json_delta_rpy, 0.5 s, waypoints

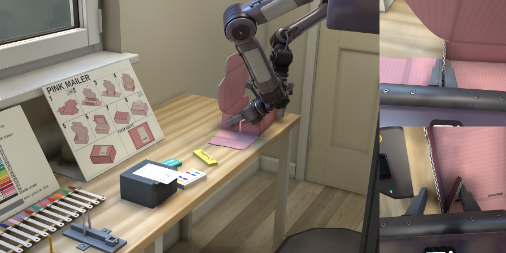R 352 -87 36, -1 24 -97, 100 0 -2, 56. L 438 99 38, 81 5 -59, 6 -100 1, 2. Base. Camera -362 1713 713, 48 -80 -36, -85 -52 1

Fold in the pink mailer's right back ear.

{"right": {"position": {"x": 3.2, "y": -16.8, "z": 2.0}, "rotation": {"roll": 0.4, "pitch": -0.6, "yaw": 4.2}, "grip": 0.55}, "left": {"position": {"x": -0.3, "y": -0.7, "z": -6.3}, "rotation": {"roll": 0.1, "pitch": -0.4, "yaw": -0.6}, "grip": 0.00}, "base": {"forward": -0.4, "left": 0.5, "turn_left": 0.0}}
